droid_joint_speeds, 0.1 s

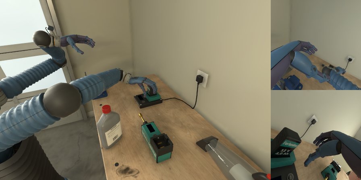R joints 122 7 -119 76 48 -94 110, 968 -15 117, 45 -38 -81, 61 -53 59, 72, tips 15 -2 142, 23 85 142, 6 85 142, -11 86 137. L joints 102 48 -49 130 43 -102 126, 658 174 405, 73 -50 -46, -63 -76 -17, 103, tips 15 16 141, 23 -101 142, 6 -101 142, -10 -102 137. Torso joints 228. Camera 640 -740 636, 26 81 -53, 94 -34 -5

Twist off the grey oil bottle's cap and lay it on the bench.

[0.10, 0.14, 0.10, 0.01, 0.16, 0.07, -0.19, 0.41, -0.010, -0.072, -0.018, 0.010, 0.050, 0.010, 0.000, 0.026, 0.010, 0.000, 0.000, 0.000, 0.39, -0.29, -0.26, 0.10, 0.00, -0.07, -0.59, 0.16, 0.000, 0.060, -0.020, 0.000, -0.032, -0.010, 0.000, -0.015, 0.000, 0.000, -0.015, 0.000, -0.011]
